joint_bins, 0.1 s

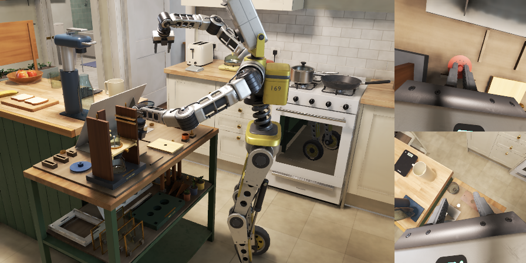R joints 128 15 -115 65 -86 103 101, 558 -207 451, 25 -51 -82, -90 -44 0, 60. L joints 60 32 -68 68 61 -70 14, 584 216 50, 24 -8 -97, -31 -95 0, 13. Torso joints 479. Base. Camera -42 1710 804, 19 -90 -38, -98 -21 1

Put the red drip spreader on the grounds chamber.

128 128 128 128 128 128 128 140 127 139 130 146 130 122 133 0 128 128 128 128
